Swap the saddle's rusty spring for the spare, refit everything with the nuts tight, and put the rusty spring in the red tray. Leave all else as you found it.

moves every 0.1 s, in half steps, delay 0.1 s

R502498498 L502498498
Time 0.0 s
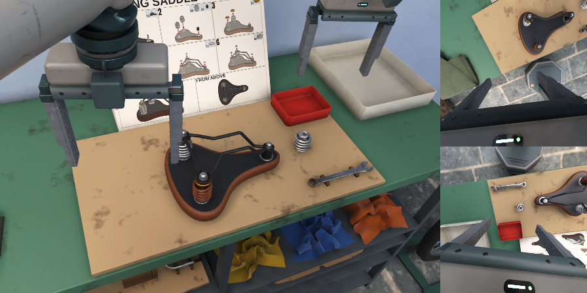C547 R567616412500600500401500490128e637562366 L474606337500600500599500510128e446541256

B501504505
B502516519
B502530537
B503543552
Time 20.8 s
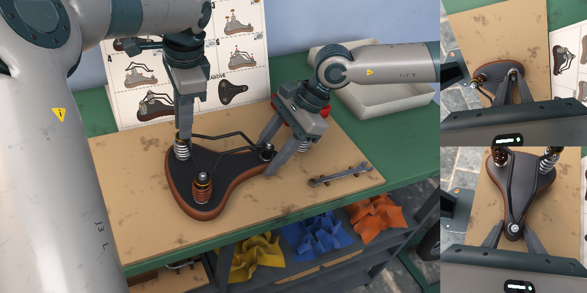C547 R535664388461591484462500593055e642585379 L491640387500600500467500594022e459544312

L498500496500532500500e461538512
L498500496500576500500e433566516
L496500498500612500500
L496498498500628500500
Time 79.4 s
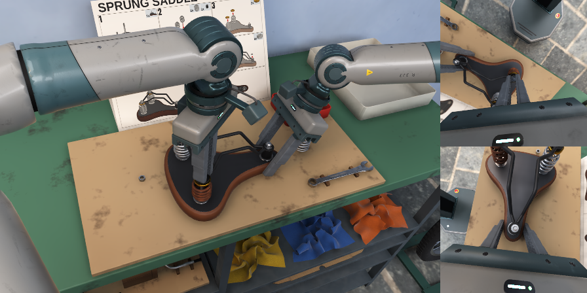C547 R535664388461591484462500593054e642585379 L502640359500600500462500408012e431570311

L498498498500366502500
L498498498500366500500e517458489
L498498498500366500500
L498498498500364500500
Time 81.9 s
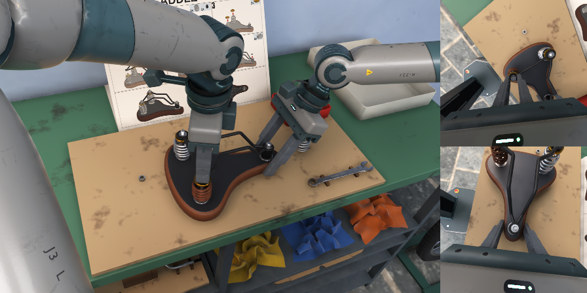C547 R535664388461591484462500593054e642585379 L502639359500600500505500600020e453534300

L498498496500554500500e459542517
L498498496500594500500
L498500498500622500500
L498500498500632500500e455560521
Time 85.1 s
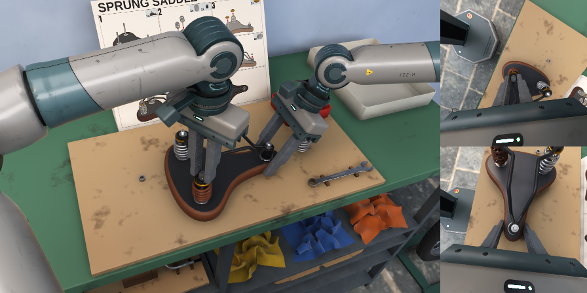C547 R535664388461591484462500593054e642585379 L502640359500600500416500554020e430582315

L498498498
L498498498502490500500
L498498498502450500500
L498498498500408500500e502480494
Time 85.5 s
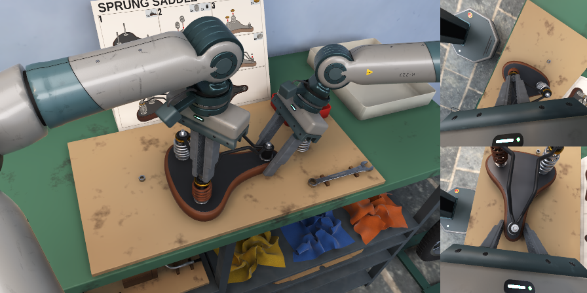C547 R535664388461591484462500593054e642585379 L502640359500600500411500546012e430581315

L498498498500378500500
L498498498500368500500
L498498498500364500500e505470492
L498498498500362500500
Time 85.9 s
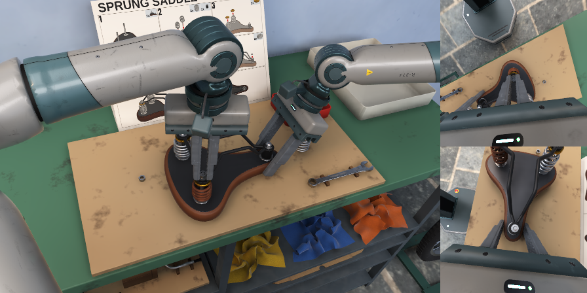C547 R535664388461591484462500593054e642585379 L502640359500600500401500483012e430578314

L500498498500362500500e507464490
L500498498500362500500
L500498498500364502500
L500498498500364502500e511462491
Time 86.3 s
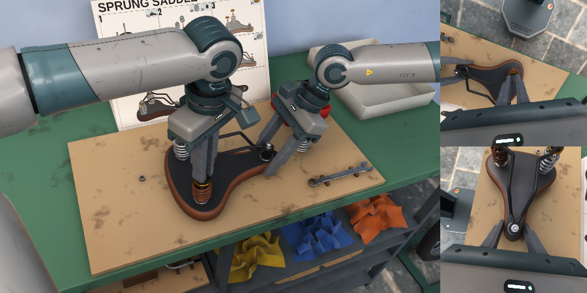C547 R535664388461591484462500593054e642585379 L502640359500600500445500416012e431572312

L500498498500364500500
L500498498500362500500e515458489
L500498498500362500500
L500498498500364502500
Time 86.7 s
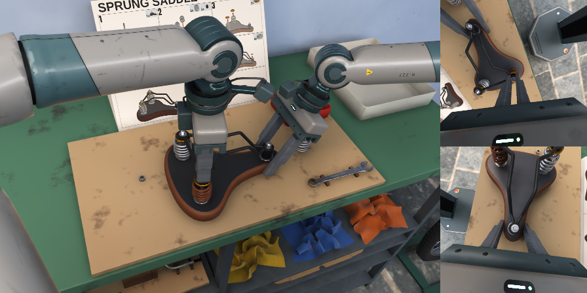C547 R535664388461591484462500593054e642585379 L502640359500600500524500403012e433565310

L500498498500364500500e519458489
L500498498500364500500
L500498498500362500500e525454488
L498498498500362500500
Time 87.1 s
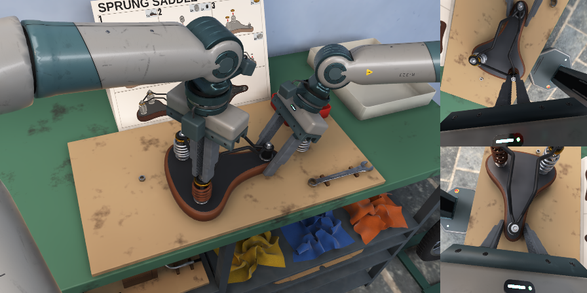C547 R535664388461591484462500593054e642585379 L502640359500600500587500451012e435557307

L498498498500362500500e529454488
L498498498500364500500
L500498498500364500500e537452488
L500496498500364500500
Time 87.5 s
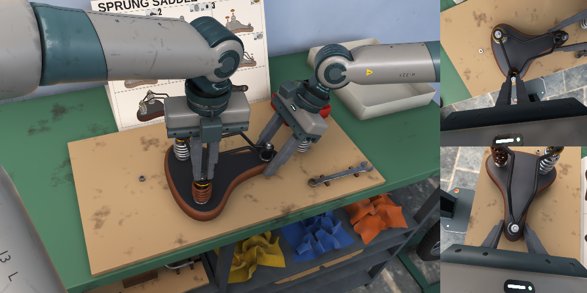C547 R535664388461591484462500593054e642585379 L502640359500600500595500530012e440549305

L500496498500362500500e545450487
L498496498500362500500
L498498498500362500500e553448485
L498496498500374500500
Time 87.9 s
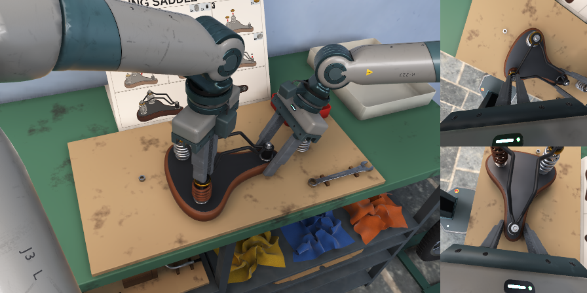C547 R535664388461591484462500593054e642585379 L502640359500600500542500591012e447540302

L498488498502414500500
L500478498e505492492
L498476498500486500500e486508497
L498480498e482514503
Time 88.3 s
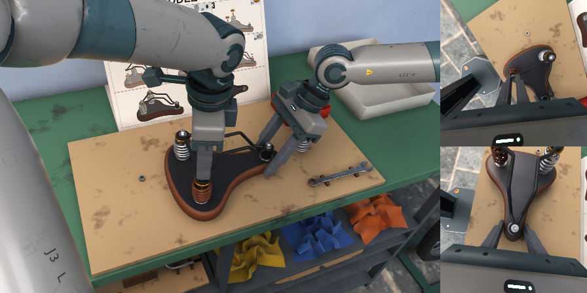C547 R535664388461591484462500593054e642585379 L502637359500600500496500600012e453533299

L498486498e488512505
hold
hold
hold
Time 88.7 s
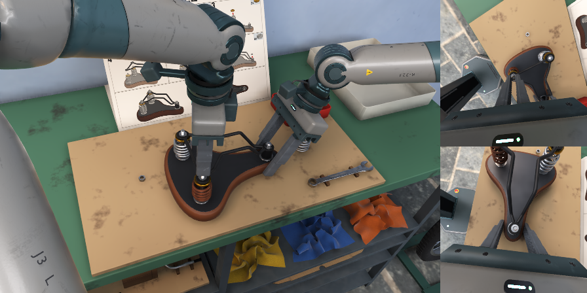C547 R535664388461591484462500593054e642585379 L502635359500600499495501600012e451535299

R500498496500500500520
hold
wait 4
R498498498
hold
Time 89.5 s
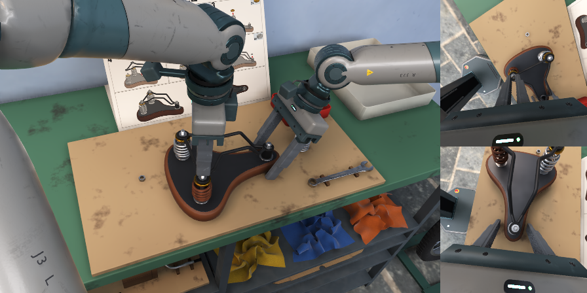C547 R535664388461591484462500593074e642585379 L502635359500600499495501600012e451535299

hold
R506484500 L485498491502512500500
R516462505 L461498485502532500500
R527428510500502500500 L427502475500562500500
R539400515498504498500 L398506465500590500500e390554463
R537396514493524490500 L392530465498612500500e384570464
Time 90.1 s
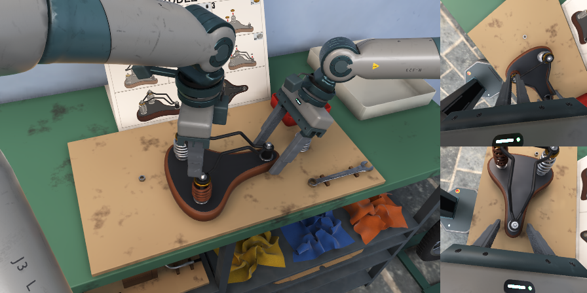C547 R537658389461591484463500593074e645583378 L497635357500600500512500599012e445537296

R526412508486554475460 L408560468498626500500e397584481
R512440501480580465460 L437594478498626502500e423594507
R500462498480594461468e435410488 L469614490500620500500e448594529
R494476496482600461500e425412487 L488612495500598500500
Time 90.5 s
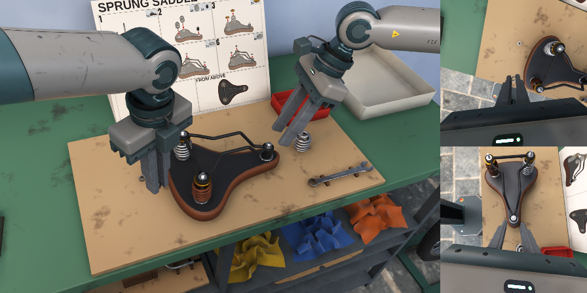C547 R542643391467594487488509599034e645572374 L481644352500600500573500568012e426550292

R490484495486602463500e417416487 L498598498502574500500
R486490493492604465500e413422484 L500574496502546500500
R485496489496604466500e407426482 L502552496
R485500489500596470500e409440484 L502532498
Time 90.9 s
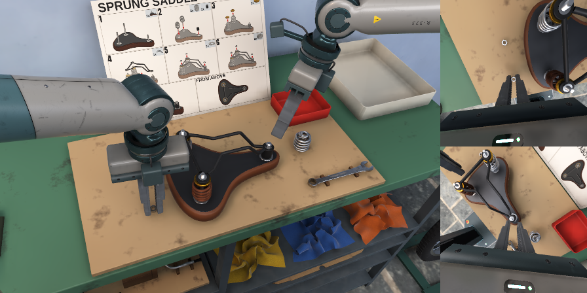C547 R541640391483598493549515586020e633557371 L479662352500600500597500525012e422562298

R485502491502584474500e424468493 L500514498
R488502493503566482500e440484498
R492502495505548488500e456490499
R496500496505530492500 L502498498
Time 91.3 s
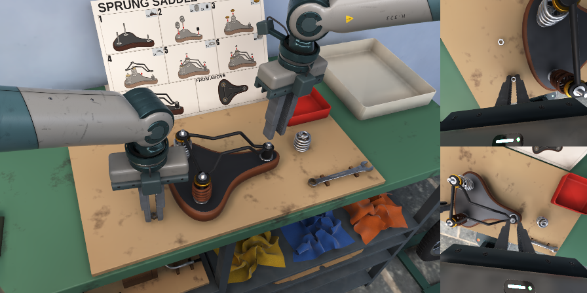C547 R538641389497600498587504550020e620549369 L479666352500600500598500522012e422565299

R498500496
hold
hold
hold
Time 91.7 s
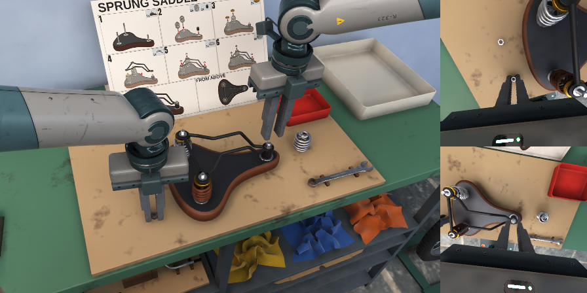C547 R537641389500600500593500538020e616548369 L479666352500600500598500522012e422564299

hold
L500498498500500500510
L500498498500500500508
hold
hold
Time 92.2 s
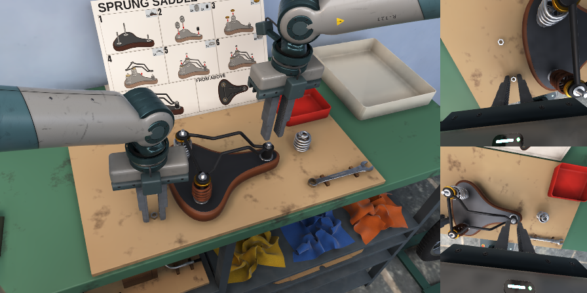C547 R537641389500600500593500538020e616548369 L479666352500600500598500522020e422565299

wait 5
R500498498500512500500 L500484498502508498500
R500500498500528500500 L500462498505520492500
R500502498500554500500e498510506 L500430498509536487500
R500502498500578500500e498510506 L502400498513552481500
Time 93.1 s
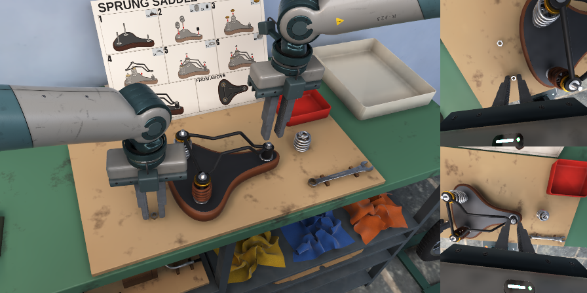C547 R537641389500600500596500529020e616547368 L479663352503600501599497515020e420564297

R500504498500596500500e501516510 L502380500518564477500
R502504498500602500500e497510508 L506372502522572475500
R502506498500594500500e499516512 L517384511526574476500
R502504498500580500500 L534404528529576478540
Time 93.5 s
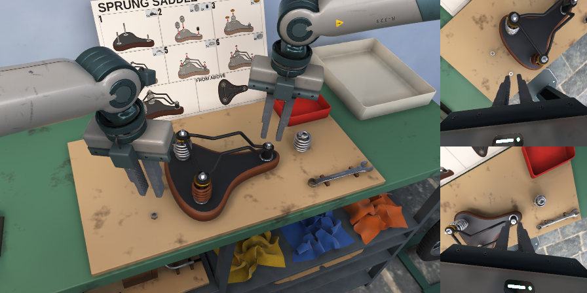C547 R537642389500600500597500474020e616549369 L480643352518598508596484476020e412564285

R500504498500562500500 L557434548531574478540
R500502500500544500500 L578464567535572480533
R500500498500526500500 L591484576537568480500e516552563
L597496582541564483500e522554570
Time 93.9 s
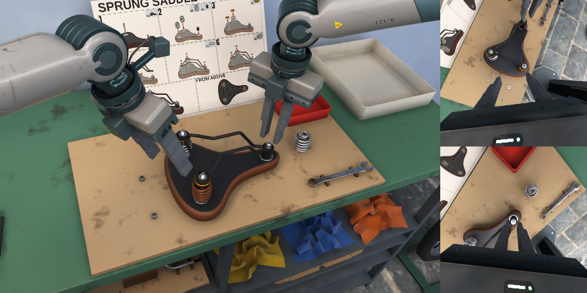C547 R537643389500600500581500442020e616548369 L489632361535592514574482435075e410569285

R502498498 L591500576539556484500e524552566
L580502565537548486500e522552560
L563502550529536490500
L546500535522526493500
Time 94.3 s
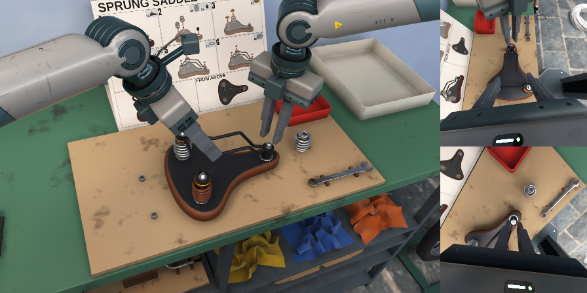C547 R537643389500600500579500439020e616548369 L504632374549585519546493412075e414577296

L527500522514516495500
L513498509
hold
hold
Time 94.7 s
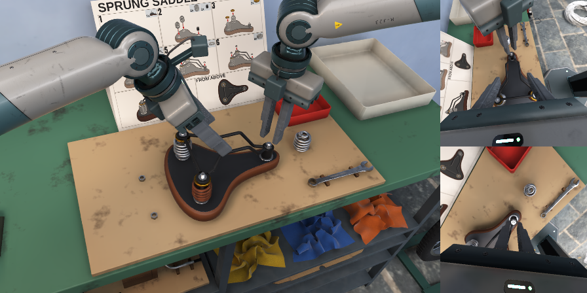C547 R537643389500600500579500439020e616548369 L509632377553582521538499407075e415582301

L502498498
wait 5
L502498498
hold
hold
hold
L510512501
R502500498 L520524505
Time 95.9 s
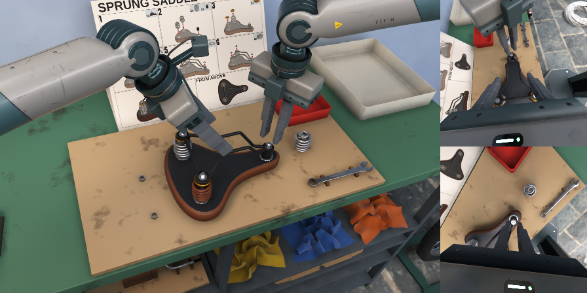C547 R537643389500600500579500439020e616548369 L509632378553582521538499407075e415582301

R502512498500502500500 L528538508
R502524498500504500500 L529540510
R500530498500504500500e495526516 L526538508
R500528496500504500500e499530518 L520528505e513508517
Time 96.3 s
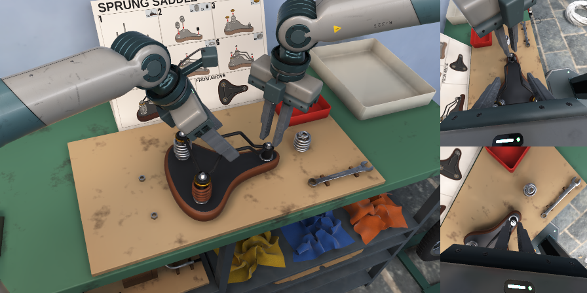C547 R537645389500600500579500438020e615549369 L513639379554582521538499407075e417584304

R500518498e501526514 L512516503e507502512
Le506500506
hold
hold
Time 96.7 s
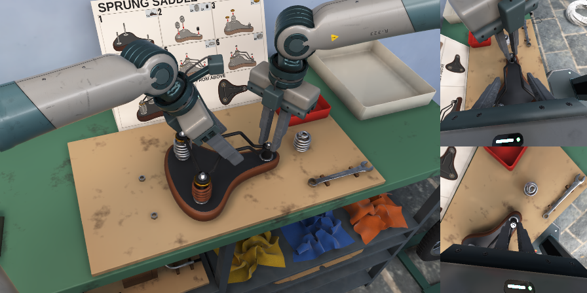C547 R537649389500600499578500437020e616552372 L515642380553582521538499407075e419585306

R500498498500500500480 L500498498500500500460
L500498498500500500460
L500498498500500500460
L502498498502500500490
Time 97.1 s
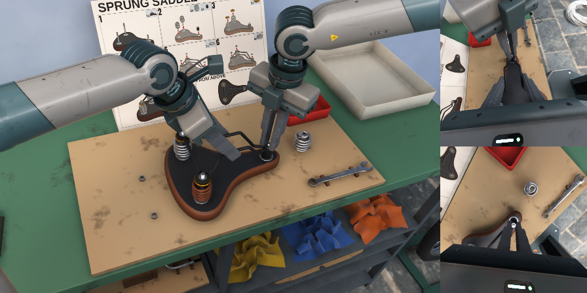C547 R537649389500600499578500437012e616552372 L515642380553582521538499407050e419585306

L500498498500500500490
L500498498500500500490
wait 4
R502498498500456500500
R502498498502412500500 L500500498
R502498498500380500500
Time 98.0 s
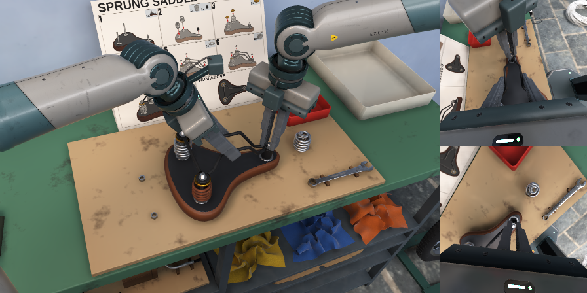C547 R537649389500600499585500448012e616553372 L515642380554582521538499407050e419585306

R502498498500370500500
R500498498500368500500e511538519
R500498498500366500500
R500498498500368500500
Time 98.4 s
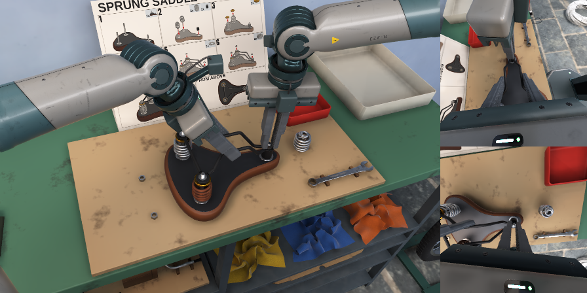C547 R537649389501600500598499522012e618560375 L515642380554582521538499407050e419585306

R500498498500368500500
R500498498500368502500e507536514
R500498498500366500500
R500498498498366500500
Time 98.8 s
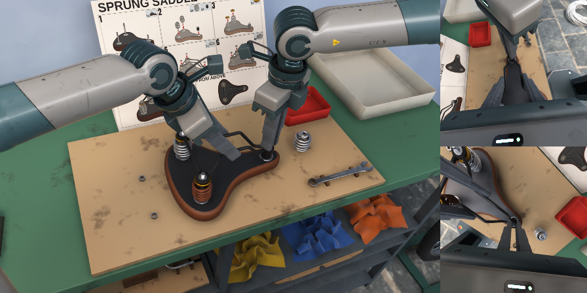C547 R537649389500600500553499585012e620566378 L515642380554582521538499407050e419585306

R500498498498366500500e503530512
R500498498498368500500
R500498498500368500500
R500498496500366500500
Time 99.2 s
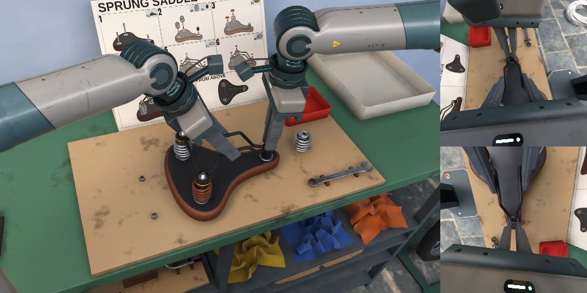C547 R537649389500600500476500597012e621570380 L515642380554582521538499407050e419585306

R500498496500366500500e501530510
R500498496498366500500
R500498496498368500500
R500498498500368500500e499526508
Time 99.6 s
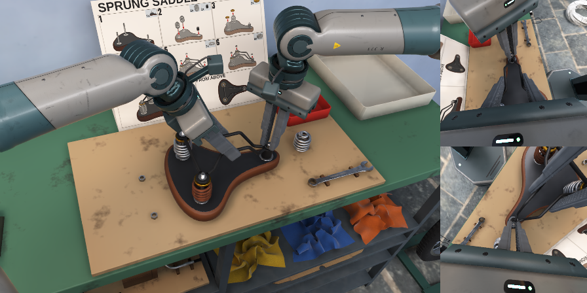C547 R537649389500600501414500551012e622575381 L515642380554582521538499407050e419585306

R500498498500368500500
R500498498500366500500
R500498498500366500500e495524508
R500498498500366500500
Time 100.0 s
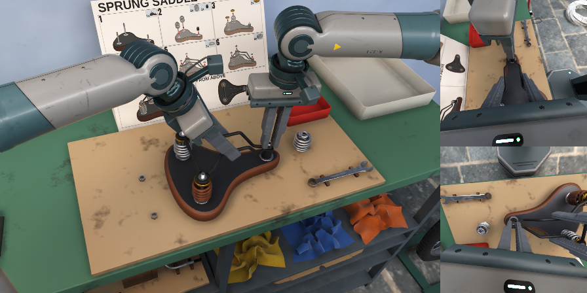C547 R537648389500600500403500474012e622580383 L515642380554582521538499407050e419585306

R500498498500374500500
R500498498500412500500
R500498498500454500500
hold
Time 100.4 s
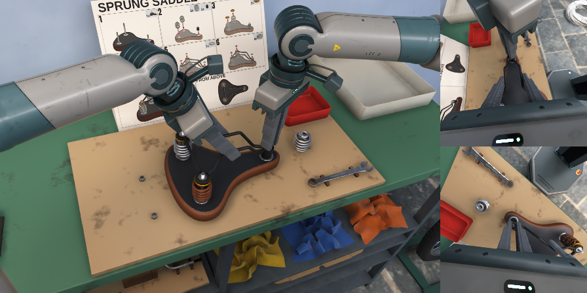C547 R537648389499600500441500419012e622584384 L515642380554582521538499407050e419585306

hold
hold
hold
R500498498500500500510
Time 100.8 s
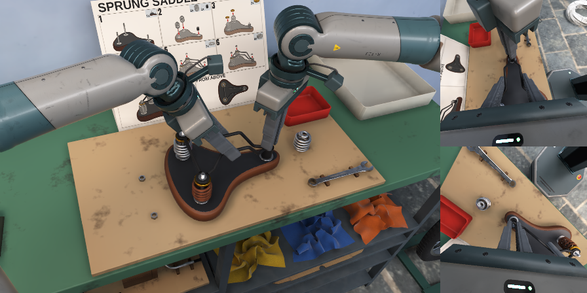C547 R537648389499600500442500418012e622584384 L515642380554582521538499407050e419585306

R502498498500500500508
hold
hold
R500498498500524500500
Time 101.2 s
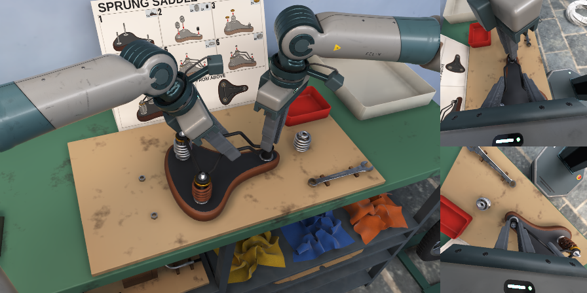C547 R537648389499600500442500418020e623584384 L515642380554582521538499407050e419585306

R500498498500566500500e492488497
R500498498500606498500
R500496498500626500500e494474494
R500498496500632500500
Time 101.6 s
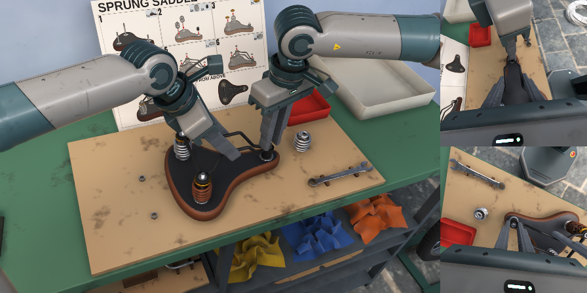C547 R537648389500600500415500448020e622582383 L515642380554582521538499407050e419585306

R500496496500634500500
R500498498500634500500e494476494
R500498500500636500500
R500496498500636500500
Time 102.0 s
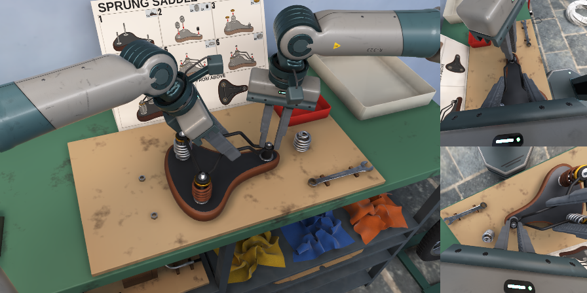C547 R537648389500600500403500525020e622578382 L515642380554582521538499407050e419585306

R500498498500634500500
R500496498500634500500e494478494
R500498498500634500500
R500498498500634500500e495470490
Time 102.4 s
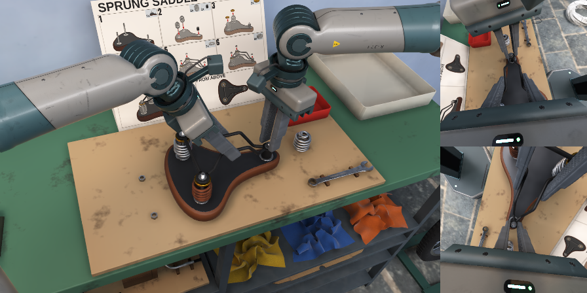C547 R537648389500600500451500587020e622574381 L515642380554582521538499407050e419585306

R500498498502634500500
R502498498502634500500
R500498496500636500500
R500498498500636500500e491472489
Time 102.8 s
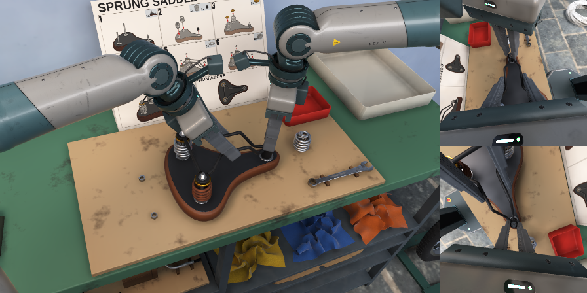C547 R537648389500600500529500596020e621568379 L515642380554582521538499407050e419585306

R500500498500634500500
R500498498500634500500
R502500498500634500500e487466485
R500498498500634500500
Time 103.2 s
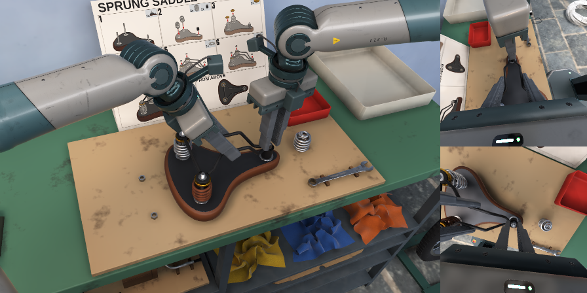C547 R537648389500600499589500545020e620563377 L515642380554582521538499407050e419585306

R500498498502634500500
R500498498502634500500
R500498498500634500500
R500500498500636500500e477462480
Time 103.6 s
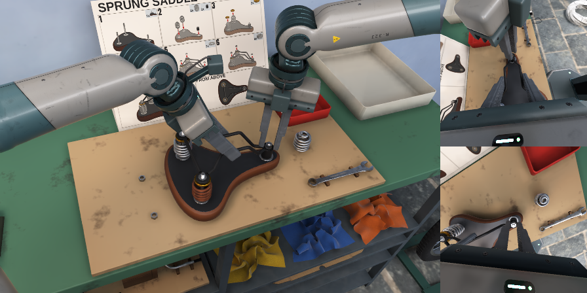C547 R537648389500600500595500467020e618556374 L515642380554582521538499407050e419585306

R500498498500636500500
R502498498500610500500
R500498498500568500500
hold
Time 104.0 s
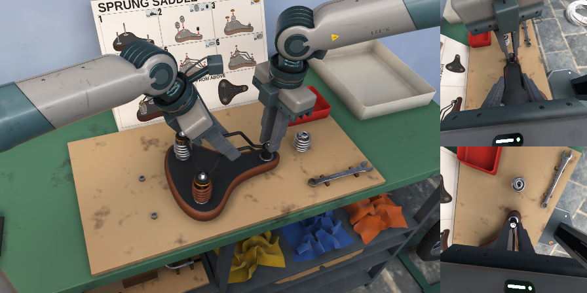C547 R537649389500600500548500412020e615550370 L515642380554582521538499407050e419585306

hold
R502498498500500500480
R502498498
hold
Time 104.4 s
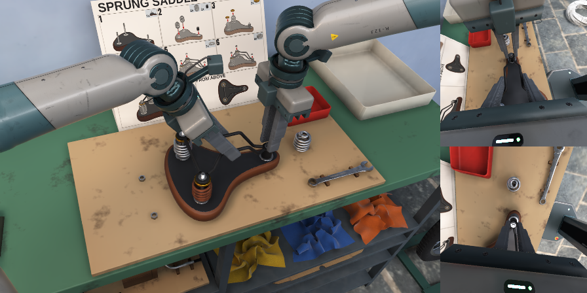C547 R537648389500600500542500409020e614549369 L515642380554582521538499407050e419585306

hold
hold
hold
R500500498500476500500 L502500498
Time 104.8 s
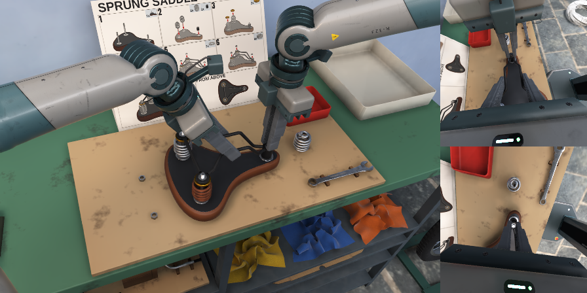C547 R537648389499600500542500409012e614549369 L515642380554582521538499407050e419585306

R500500498500434500500
R500498498500394500500
R500498498500374500500e510542525
R500498498500366500500
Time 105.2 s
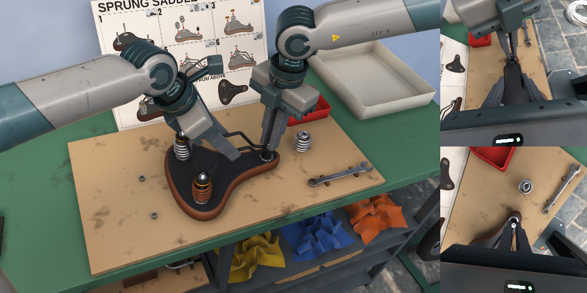C547 R537648389500600500575500434012e616552371 L515642380554582521538499407050e419585306

R500498498500366500500
R500498498500366500500
R500498498500366500500e507538518
R500498498500366500500
